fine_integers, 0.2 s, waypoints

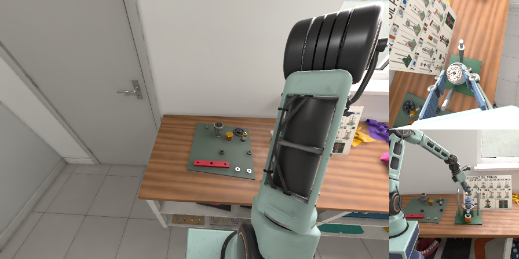R 472 -376 218, 19 -38 -91, -89 -45 0, 44. Base. Camera 1 139 737, 70 4 -71, 6 -100 0
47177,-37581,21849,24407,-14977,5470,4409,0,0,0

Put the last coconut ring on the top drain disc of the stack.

46978,-37592,21049,24518,-14849,5394,4200,-48,-24,-4
